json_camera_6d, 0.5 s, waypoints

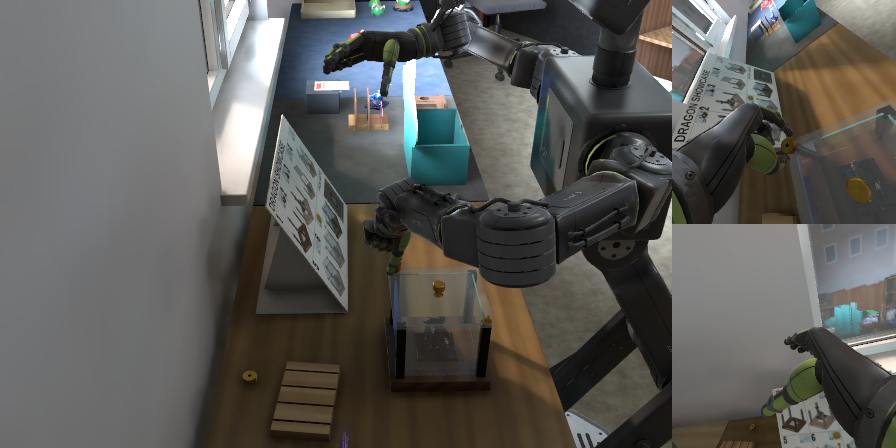R 38 -273 1297, -49 80 -34, -87 -48 13, 96, tips 15 -12 123, 21 106 124, 4 106 125, -13 107 122, -28 104 102. L 110 71 1319, 3 84 54, 15 53 -83, 11, tips 3 -30 124, 26 -66 125, 7 -45 69, -9 -41 62, -21 -41 56. Camera 1754, -2 -84 -54
{"right": {"position": [0.038, -0.273, 1.297], "rotation": [0.063, -0.359, -0.931, -0.869, -0.479, 0.126], "gripper": 0.096, "thumb": [0.015, -0.012, 0.123], "index": [0.021, 0.106, 0.124], "middle": [0.004, 0.106, 0.125], "ring": [-0.013, 0.107, 0.122], "little": [-0.028, 0.104, 0.102]}, "left": {"position": [0.110, 0.071, 1.319], "rotation": [0.988, -0.106, 0.114, 0.153, 0.531, -0.833], "gripper": 0.011, "thumb": [0.003, -0.030, 0.124], "index": [0.026, -0.066, 0.125], "middle": [0.007, -0.045, 0.069], "ring": [-0.009, -0.041, 0.062], "little": [-0.021, -0.041, 0.056]}}

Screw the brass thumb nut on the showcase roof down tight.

{"right": {"position": [0.039, -0.273, 1.297], "rotation": [0.064, -0.359, -0.931, -0.869, -0.480, 0.125], "gripper": 0.096, "thumb": [0.015, -0.012, 0.123], "index": [0.021, 0.106, 0.124], "middle": [0.004, 0.106, 0.125], "ring": [-0.013, 0.107, 0.122], "little": [-0.028, 0.104, 0.102]}, "left": {"position": [0.110, 0.071, 1.319], "rotation": [0.988, -0.106, 0.113, 0.152, 0.532, -0.833], "gripper": 0.000, "thumb": [0.015, -0.043, 0.121], "index": [0.017, -0.053, 0.122], "middle": [0.007, -0.045, 0.068], "ring": [-0.009, -0.041, 0.061], "little": [-0.021, -0.041, 0.056]}}
